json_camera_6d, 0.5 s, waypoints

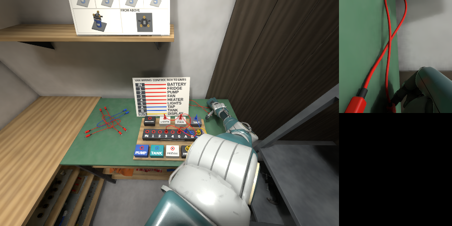R 379 -61 983, 55 16 82, -52 -71 48, 1, tips 14 35 124, 16 58 125, 6 43 74, -10 40 66, -21 39 59. Base. Head -54 49. Camera 1520, 0 -65 -76
{"arm": {"position": [0.379, -0.061, 0.983], "rotation": [-0.659, 0.688, 0.306, -0.519, -0.709, 0.478], "gripper": 0.001, "thumb": [0.014, 0.035, 0.124], "index": [0.016, 0.058, 0.125], "middle": [0.006, 0.043, 0.074], "ring": [-0.010, 0.040, 0.066], "little": [-0.021, 0.039, 0.059]}, "base": [0.000, 0.000, 0.000], "head": [-0.935, 0.856]}

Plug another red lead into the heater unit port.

{"arm": {"position": [0.378, -0.082, 0.957], "rotation": [-0.665, 0.684, 0.301, -0.518, -0.712, 0.475], "gripper": 0.000, "thumb": [0.016, 0.046, 0.120], "index": [0.017, 0.047, 0.121], "middle": [0.006, 0.043, 0.069], "ring": [-0.010, 0.040, 0.061], "little": [-0.020, 0.041, 0.055]}, "base": [0.000, 0.000, 0.000], "head": [-0.934, 0.856]}
